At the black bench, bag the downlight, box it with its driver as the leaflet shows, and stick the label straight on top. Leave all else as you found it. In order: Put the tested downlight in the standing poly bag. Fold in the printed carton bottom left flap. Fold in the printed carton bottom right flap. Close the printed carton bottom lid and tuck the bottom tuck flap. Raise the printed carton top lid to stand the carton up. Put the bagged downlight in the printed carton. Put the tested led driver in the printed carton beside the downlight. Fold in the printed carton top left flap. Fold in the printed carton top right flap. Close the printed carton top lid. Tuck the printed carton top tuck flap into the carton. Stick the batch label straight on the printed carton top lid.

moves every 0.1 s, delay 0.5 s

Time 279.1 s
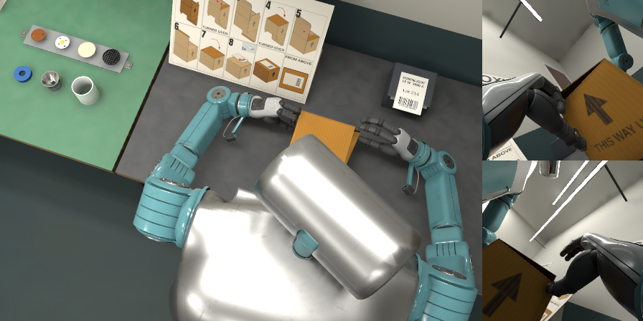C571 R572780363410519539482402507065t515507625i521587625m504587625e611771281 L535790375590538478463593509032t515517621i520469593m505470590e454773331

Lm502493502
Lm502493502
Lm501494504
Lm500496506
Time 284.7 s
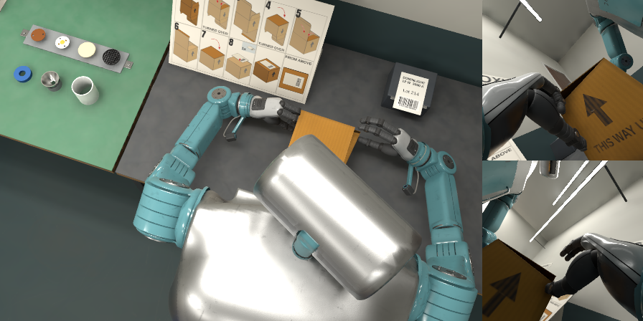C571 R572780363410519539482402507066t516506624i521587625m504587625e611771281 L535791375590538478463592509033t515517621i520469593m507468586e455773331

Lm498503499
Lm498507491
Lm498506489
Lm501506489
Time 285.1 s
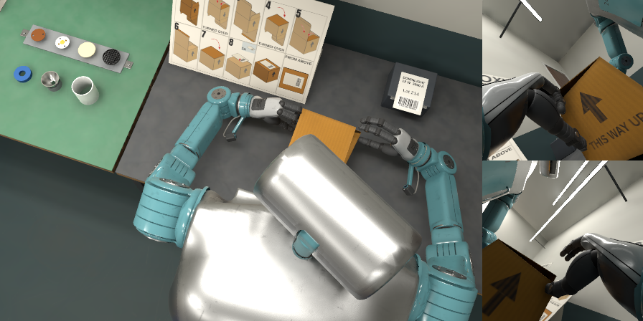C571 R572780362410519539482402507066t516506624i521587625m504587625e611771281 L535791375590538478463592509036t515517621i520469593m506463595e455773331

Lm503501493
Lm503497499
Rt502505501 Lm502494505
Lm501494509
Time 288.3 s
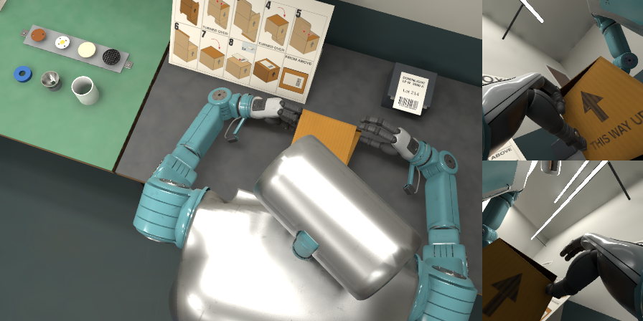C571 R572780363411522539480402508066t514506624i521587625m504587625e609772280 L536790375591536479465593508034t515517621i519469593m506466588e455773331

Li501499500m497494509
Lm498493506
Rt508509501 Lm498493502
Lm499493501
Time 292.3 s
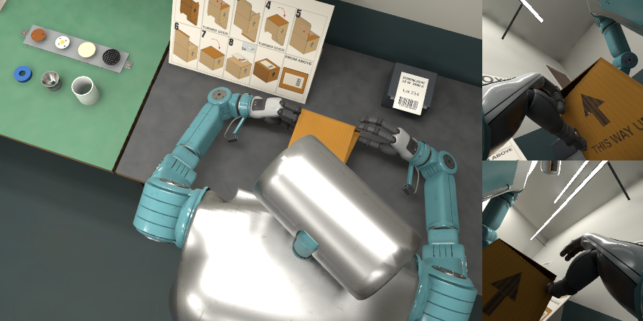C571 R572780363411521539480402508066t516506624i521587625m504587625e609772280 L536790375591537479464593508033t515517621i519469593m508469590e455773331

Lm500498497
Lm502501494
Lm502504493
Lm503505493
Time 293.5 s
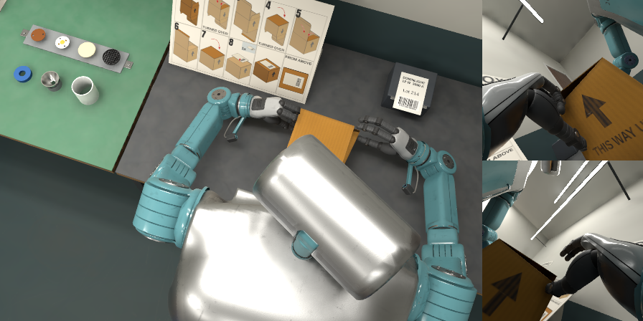C571 R572780363411521539480402508066t515507625i521587625m504587625e608772281 L536790375591536479465593508031t515517621i519469593m508472586e455773331

R479502506 L520506491i499500500m499493502
R477503506t506512501 L521507491m500493501
Lm501493502
R500501501500500500500t506513501 L500501501500500500500m502493504
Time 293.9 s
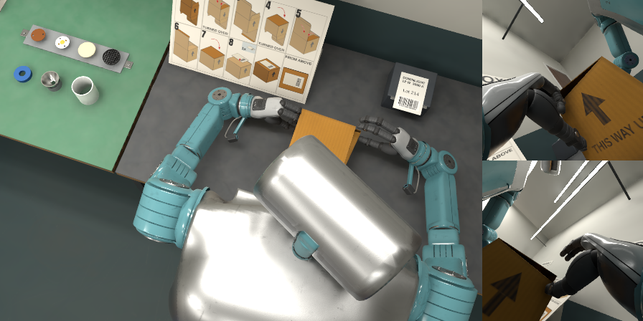C571 R572780363411522540479403509067t515505624i521587625m504587625e609772280 L536790375591536480465593508032t515517621i520469593m505470591e455774331

Lm502494507
Lm501498507
Rt498497500 Lm500503502
Rt496492500 Lm499505498
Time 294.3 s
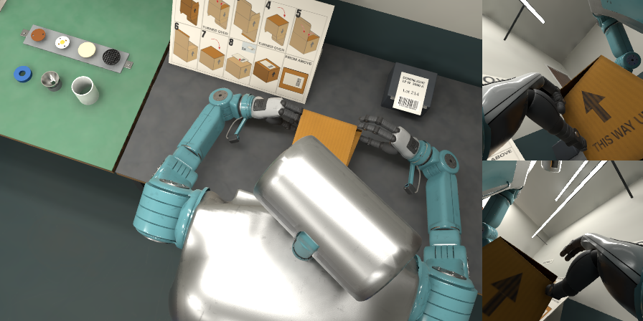C571 R572780363412524540478403510068t514504624i521587625m504587625e609772280 L537789375592535480466594507034t515517621i519469593m505466588e456774331

Rt496491500 Lm499505496
Rt497494500 Lm500503497
hold
hold
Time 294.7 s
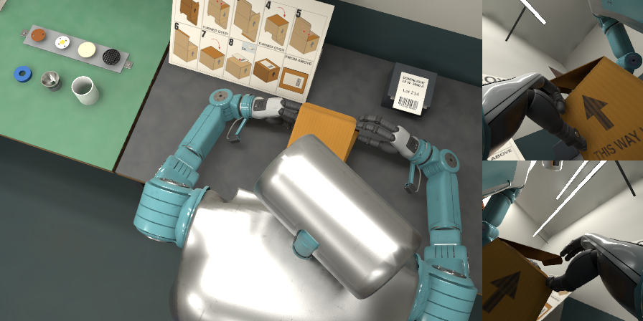C571 R572780364412525540477403510056t520516625i521587625m504587625e609772280 L537790375592534480467594507037t515517621i519469593m506462596e456774330

Lm500500499
hold
hold
hold
L500500500
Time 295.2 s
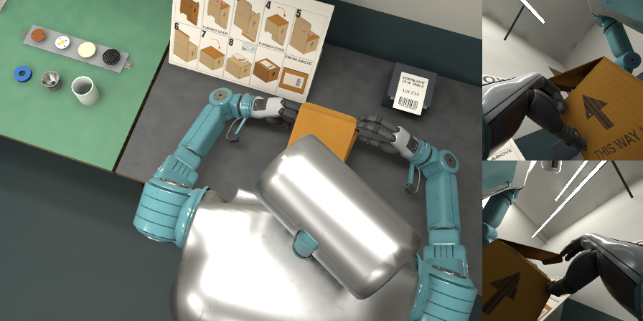C571 R572780364411524540478403509065t515507625i521587625m504587625e609772280 L537790375592535480466594507034t515517621i519469593m506466592e456774331

hold
hold
hold
hold
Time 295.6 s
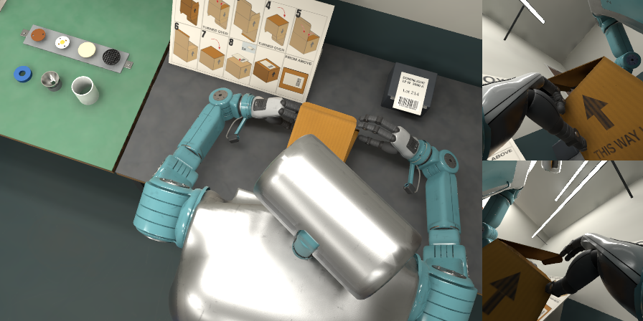C571 R572780364411524540478403509065t515507625i521588625m504587625e609772280 L537790375592535480466594507034t515517621i519469593m506466591e456774331

hold
hold
hold
hold
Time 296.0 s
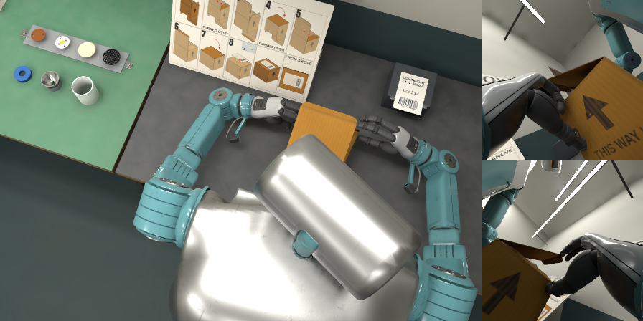C571 R572780364411524540478403509065t515507625i521588625m504587625e609772280 L537790375592535480466594507034t515517621i519469593m506466591e456774331

hold
hold
hold
hold
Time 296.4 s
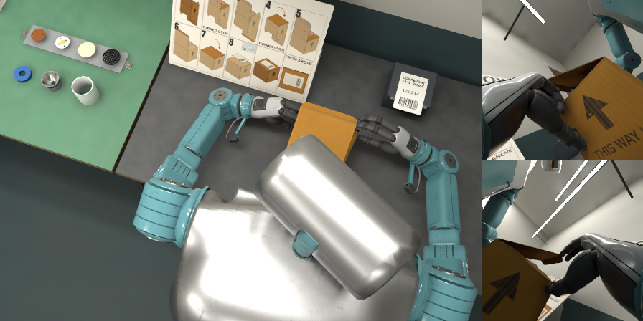C571 R572780364411524540478403509065t515507625i521588625m504587625e609772280 L537790375592535480466594507034t515517621i519469593m506466591e456774331

hold
hold
hold
hold
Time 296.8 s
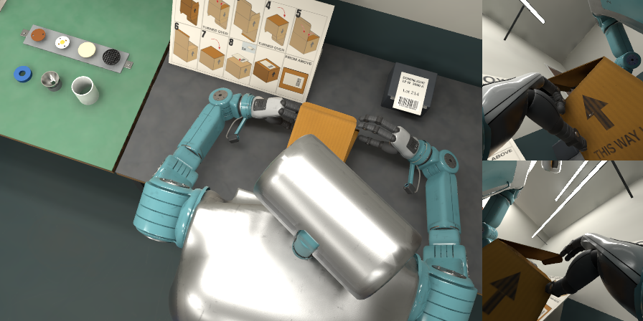C571 R572780364411524540478403509065t515507625i521588625m504587625e609772280 L537790375592535480466594507034t515517621i519469593m506466591e456774331

hold
hold
hold
hold
hold
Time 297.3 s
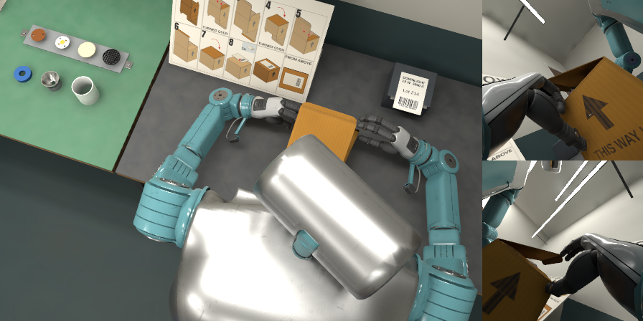C571 R572780364411524540478403509065t515507625i521588625m504587625e609772280 L537790375592535480466594507034t515517621i519469593m506466591e456774331

hold
hold
hold
hold
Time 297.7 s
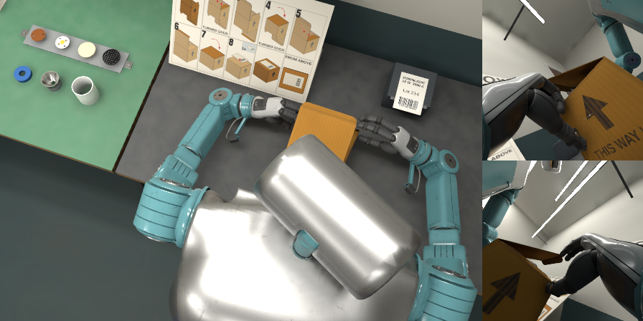C571 R572780364411524540478403509065t515507625i521588625m504587625e609772280 L537790375592535480466594507034t515517621i519469593m506466591e456774331

hold
hold
hold
hold
hold
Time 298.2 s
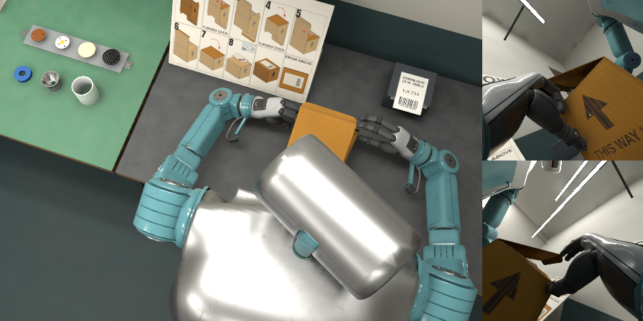C571 R572780364411524540478403509065t515507625i521588625m504587625e609772280 L537790375592535480466594507034t515517621i519469593m506466591e456774331

hold
hold
hold
hold
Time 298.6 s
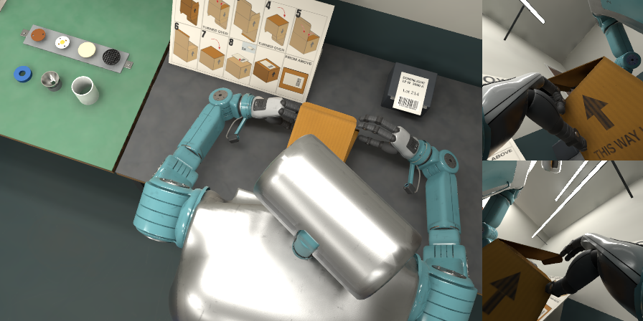C571 R572780364411524540478403509065t515507625i521588625m504587625e609772280 L537790375592535480466594507034t515517621i519469593m506466591e456774331

hold
hold
hold
hold
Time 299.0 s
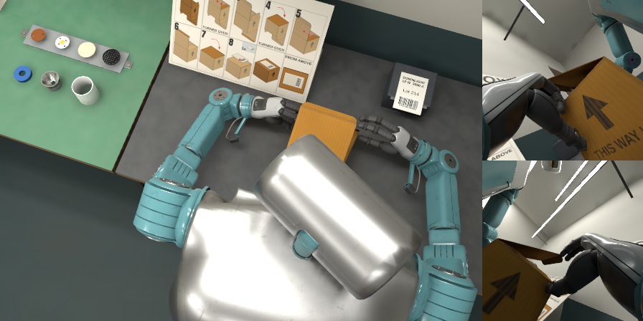C571 R572780364411524540478403509065t515507625i521588625m504587625e609772280 L537790375592535480466594507034t515517621i519469593m506466591e456774331

hold
hold
hold
hold
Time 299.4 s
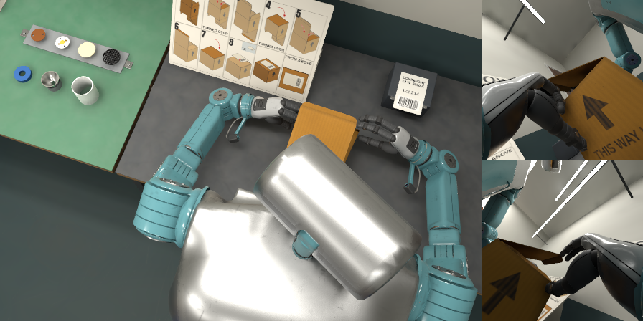C571 R572780364411524540478403509065t515507625i521588625m504587625e609772280 L537790375592535480466594507034t515517621i519469593m506466591e456774331

hold
hold
hold
hold
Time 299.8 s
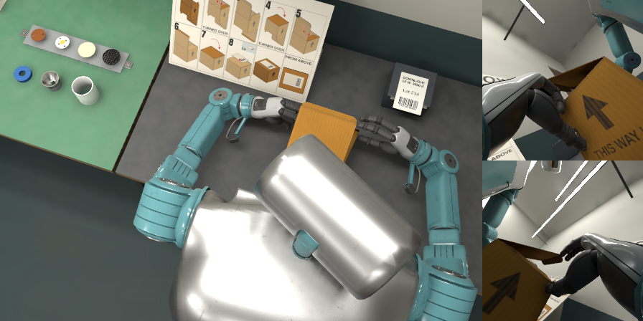C571 R572780364411524540478403509065t515507625i521588625m504587625e609772280 L537790375592535480466594507034t515517621i519469593m506466591e456774331

hold
hold
hold
hold
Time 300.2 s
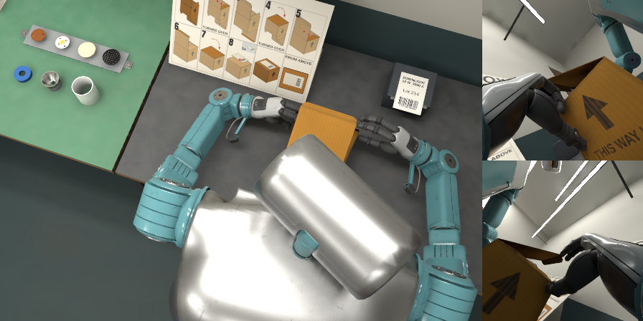C571 R572780364411524540478403509065t515507625i521588625m504587625e609772280 L537790375592535480466594507034t515517621i519469593m506466591e456774331

hold
hold
hold
hold
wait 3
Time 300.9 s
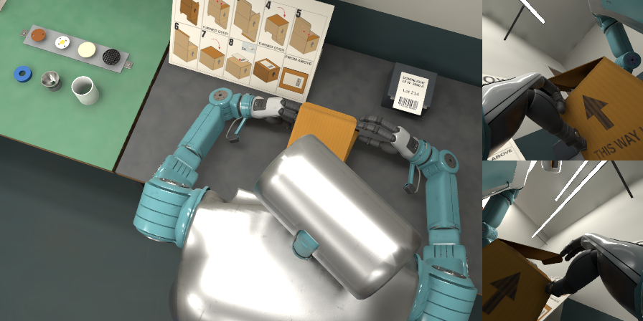C571 R572780364411524540478403509065t515507625i521588625m504587625e609772280 L537790375592535480466594507034t515517621i519469593m506466591e456774331

hold
hold
hold
hold
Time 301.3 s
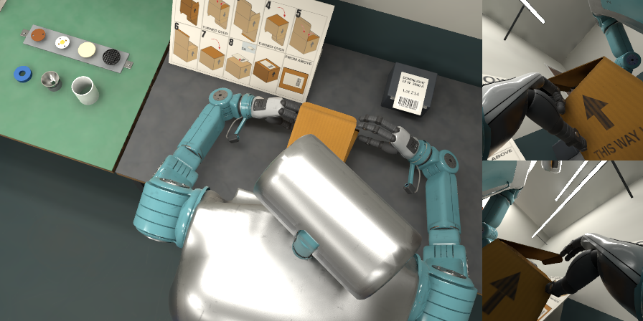C571 R572780364411524540478403509065t515507625i521588625m504587625e609772280 L537790375592535480466594507034t515517621i519469593m506466591e456774331

hold
hold
hold
hold
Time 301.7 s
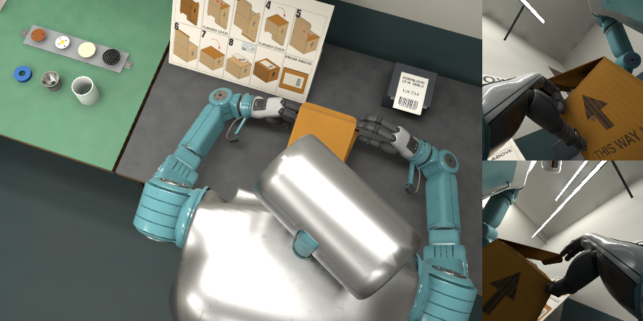C571 R572780364411524540478403509065t515507625i521588625m504587625e609772280 L537790375592535480466594507034t515517621i519469593m506466591e456774331

hold
hold
hold
hold
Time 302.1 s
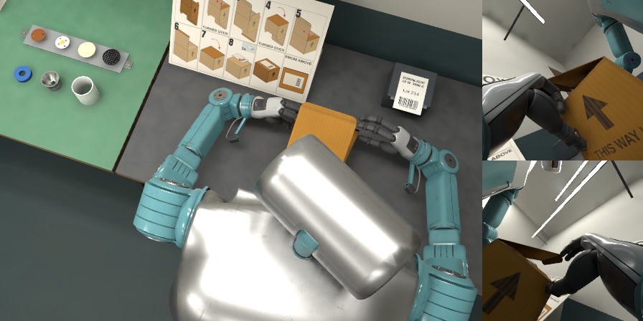C571 R572780364411524540478403509065t515507625i521588625m504587625e609772280 L537790375592535480466594507034t515517621i519469593m506466591e456774331

hold
hold
hold
hold
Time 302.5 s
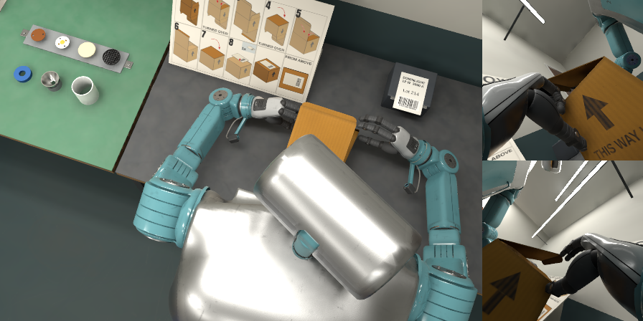C571 R572780364411524540478403509065t515507625i521588625m504587625e609772280 L537790375592535480466594507034t515517621i519469593m506466591e456774331

hold
hold
hold
hold
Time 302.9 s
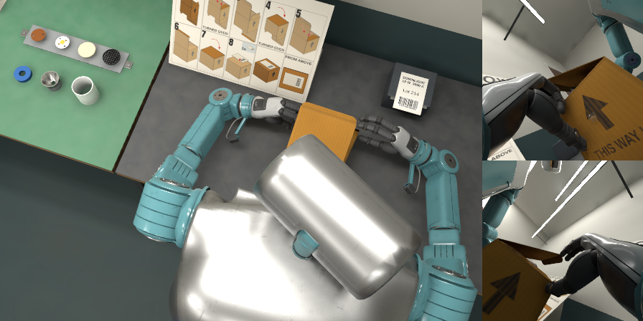C571 R572780364411524540478403509065t515507625i521588625m504587625e609772280 L537790375592535480466594507034t515517621i519469593m506466591e456774331

hold
hold
hold
hold
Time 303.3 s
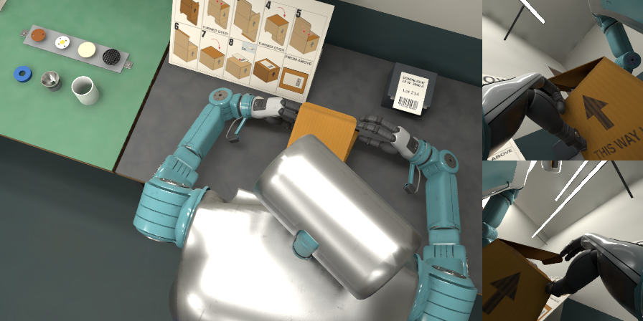C571 R572780364411524540478403509065t515507625i521588625m504587625e609772280 L537790375592535480466594507034t515517621i519469593m506466591e456774331

hold
hold
R509500497 L490501504
R518500494499500499500 L479503506
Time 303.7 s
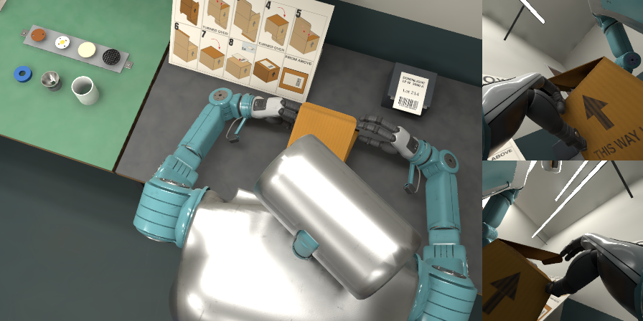C571 R572780364411524540478403509065t515507625i521588625m504587625e609772280 L537790375592535480466594507034t515517621i519469593m506466591e456774331

R519501493497500495500 L472502501
R514501494496501490500 L471500492
R511501495494501487500 L472498486
R509501496493501486500 L476498485
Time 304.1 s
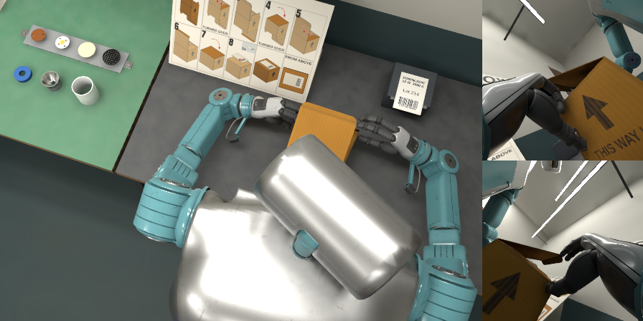C571 R572780363411524540478403509065t515507625i521588625m504587625e609772280 L536790375592535480466594507034t515517621i519469593m506466591e456774331

R508502497494501488500e519490490 L482498487e481500488
R506502498495500490500 L487499491
R505501499496500492500 L492500495
R503500499498500494500 L497500497
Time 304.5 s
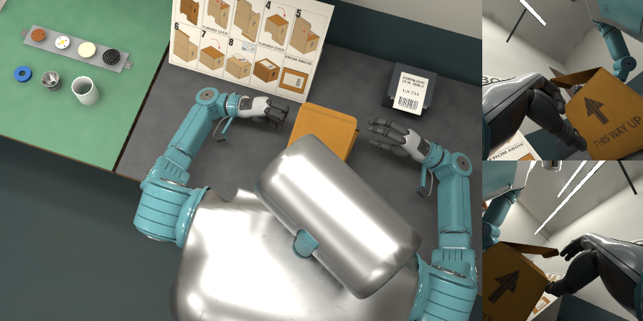C571 R580781361415534539469406514065t515507625i521588625m504587625e616770275 L525790374592535480466594507034t515517621i519469593m506466591e448774327

R502500499499500497500 L499500499
R501500499499500498500
hold
hold
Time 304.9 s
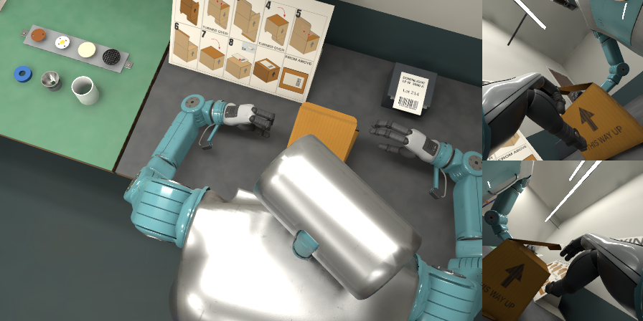C571 R583782360422552536453414522065t515507625i521588625m504587625e623766272 L518789369591535480466594507034t515517621i519469593m506466591e441774323

hold
B499500500
B492499500
B479496499
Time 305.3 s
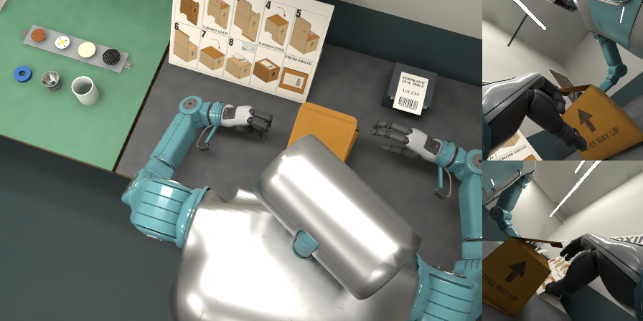C571 R584782359425556535449417524065t515507625i521588625m504587625e624765271 L517789369592535480466594507034t515517621i519469593m506466591e441774323

B465494499
B453492499
B445491499
B442491499
B444491499
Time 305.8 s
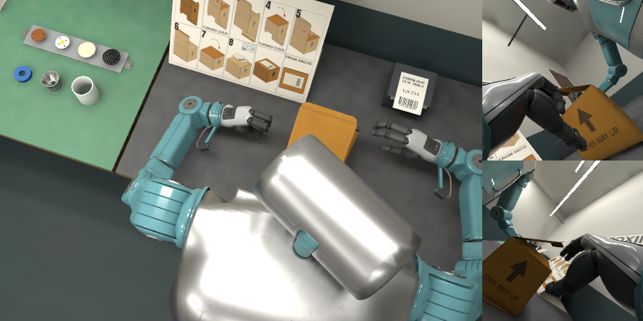C571 R583783358425556535449417524065t515507625i521588625m504587625e623765267 L517790367592535480466594507034t515517621i519469593m506466591e441774319

B451492499
L500500501 B461494499
B473496499
B488498500
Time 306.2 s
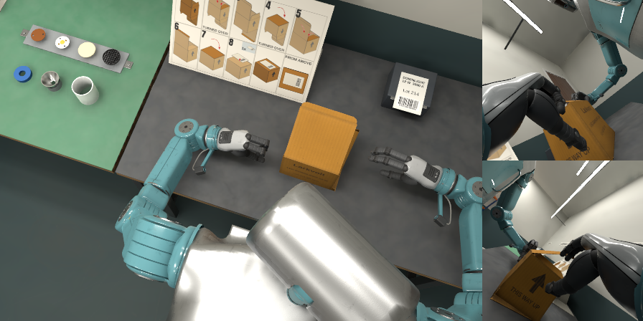C571 R580782336425556535449417524065t515507625i521588625m504587625e620765244 L514789346591535479466594507034t515517621i519469593m506466591e437774296

hold
hold
hold
hold
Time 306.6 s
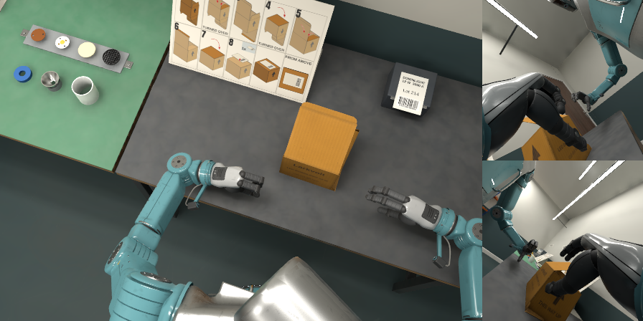C571 R577782315425556536449417524065t515507625i521588625m504587625e616765226 L511789325591535479466594508034t515517621i519469593m506466591e434774278

hold
hold
hold
hold
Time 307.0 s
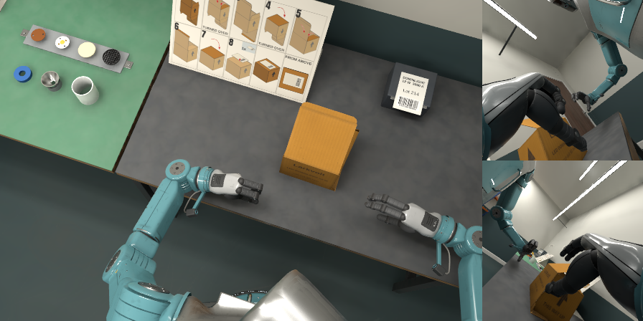C571 R577783314425556536449417524065t515507625i521588625m504587625e616765226 L510789325591535479466594507034t515517621i519469593m506466591e434774278

Li501498504m500500501
Lt500499500i501486520m499494509
Lt500498501i502464533m499473527
Lt500496501i501438528m499446532
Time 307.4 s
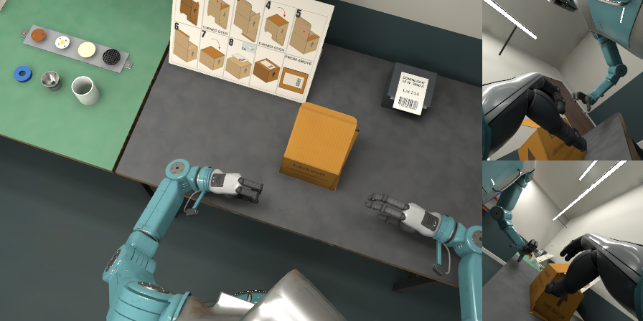C571 R577782314425556536449417524065t515507625i521588625m504587625e616765226 L510789324591535479466594508034t515517621i519469593m506466591e434774278

Lt500496502i501445514m499443525
Lt500497501i501461500m499453509
Li500481496m499473500
hold
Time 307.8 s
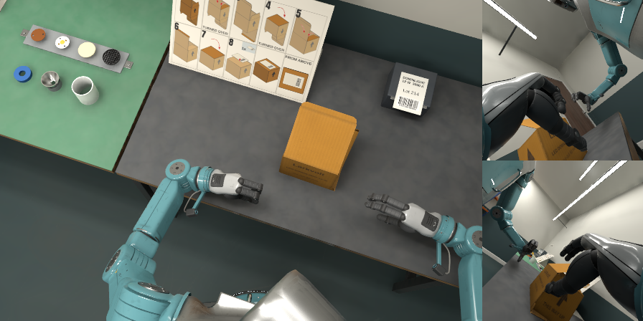C571 R577782314425556536449417524065t515507625i521588625m504587625e616765226 L510789324591535479466594508038t515516621i520463605m505464596e434774278

Lm500495499
hold
Rt511487500i500499500
hold
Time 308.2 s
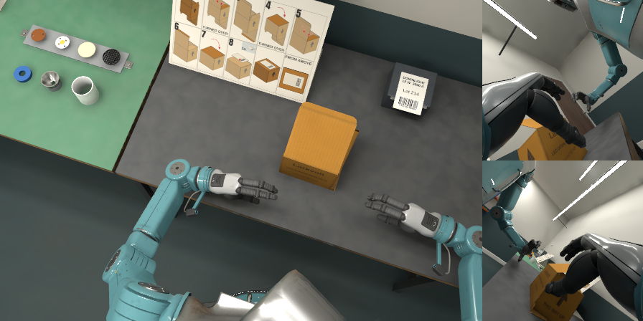C571 R577782314425556536449417524065t515507625i521588625m504587625e616765226 L510789324591535479466594508096t515512623i521400626m504402627e434774278

Rt512488499
Rt512494498
Rt512497498
Rt511498498
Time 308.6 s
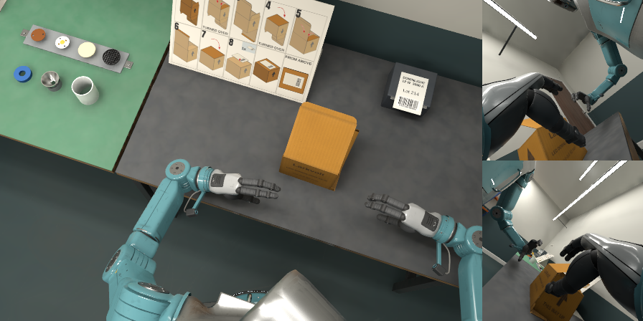C571 R577782314425556536449417524065t515507625i521588625m504587625e616765226 L510789324591535479466594508096t515512623i521394624m504394625e434774278

Rt511500498
Rt511500498
Rt511500498
Rt511500497
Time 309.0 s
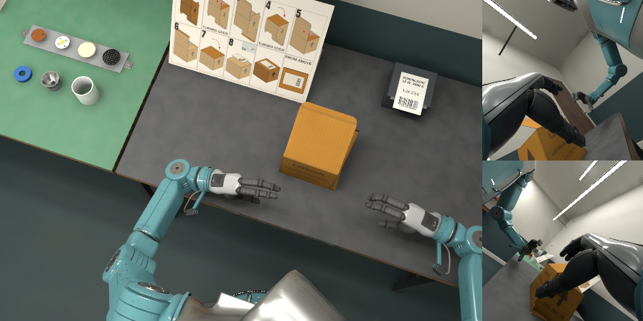C571 R577782314425556536449417524079t531493624i521587625m504587625e616765226 L510789324591535479466594508096t515512623i521394624m504394625e434774278

Rt511501496
Rt512501496
Rt511501496
Rt510501496
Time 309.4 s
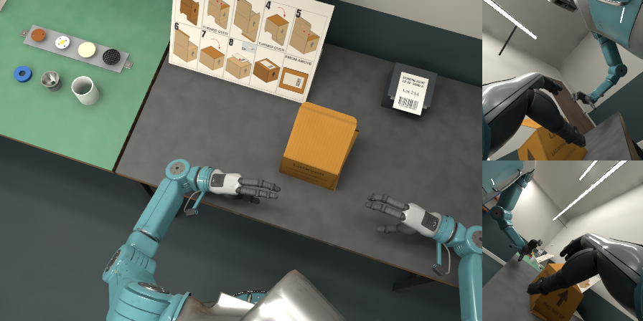C571 R577782314425556536449417524080t545492622i521587625m504587625e616765226 L510789324591535479466594508096t515512623i521394624m504394625e434774278

Rt511502495
Rt511502494
Rt510501494
Rt510502494
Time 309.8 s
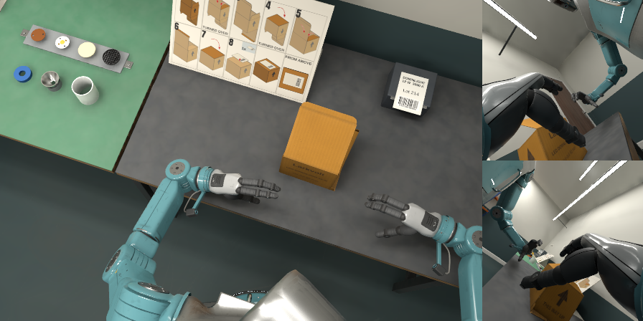C571 R577782314425556536449417524080t559492617i521587625m504587625e616765226 L510789324591535479466594508096t515512623i521394624m504394625e434774278

Rt509502494
Rt509502494
Rt509502494
Rt508502494
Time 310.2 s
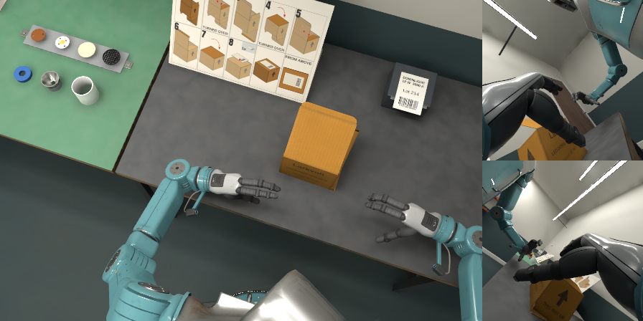C571 R577782314425556536449417524077t572495611i521587625m504587625e616765226 L510789324591535479466594508096t515512623i521394624m504394625e434774278

Rt508503494
Rt508503493
Rt508503493
Rt508503493
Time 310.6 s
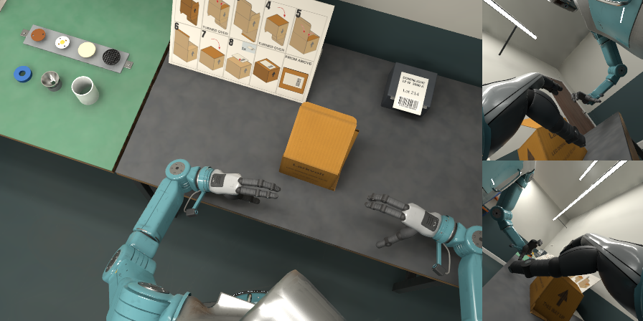C571 R577782314425556536449417524075t583497604i521587625m504587625e616765226 L510789324591535479466594508096t515512623i521394624m504394625e434774278

Rt507503492
Rt507504491
Rt507504491
Rt506503492
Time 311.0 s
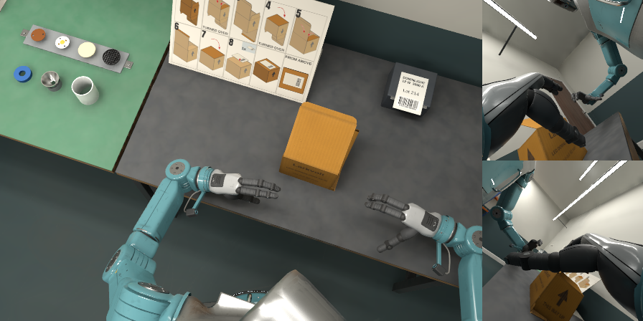C571 R577782314425556536449417524072t593500596i521587625m504587625e616765226 L510789324591535479466594508096t515512623i521394624m504394625e434774278

Rt506503492
Rt506504492
Rt506504491
Rt506505490
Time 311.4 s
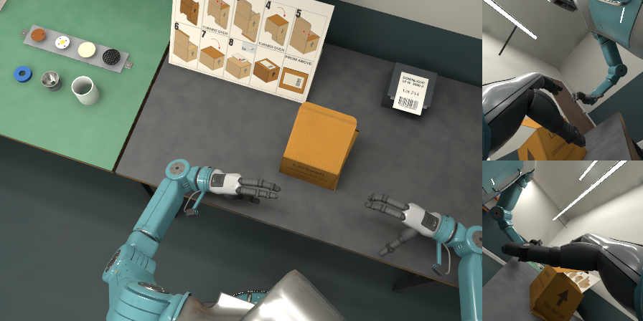C571 R577782314425556536449417524067t602504587i521587625m504587625e616765226 L510789324591535479466594508096t515512623i521394624m504394625e434774278

Rt505505489
Rt505505490
Rt504505491
Rt503504492
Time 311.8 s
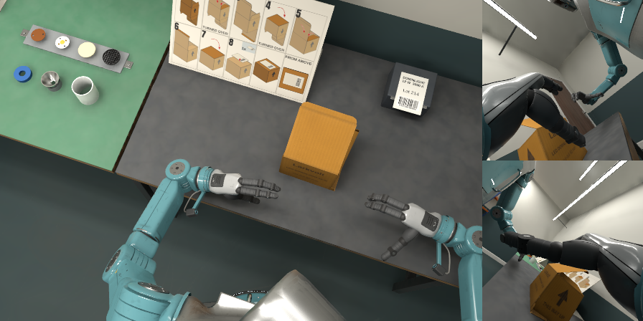C571 R577782314425556536449417524064t610508576i521587625m504587625e616765226 L510789324591535479466594508096t515512623i521394624m504394625e434774278

Rt502503494
hold
hold
hold
